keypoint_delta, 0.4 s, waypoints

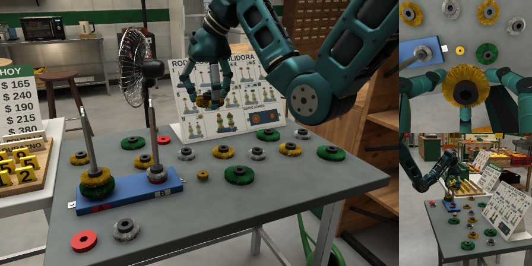R 21 214 656, 1 100 0, 95 0 -32, 63, tips 0 -39 152, 34 20 152, -35 20 152. Base. Camera 452, -1 42 91, 100 2 0

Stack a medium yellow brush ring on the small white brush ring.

R391460481511499490485499508t500517495i479488492m521488492 B500500500
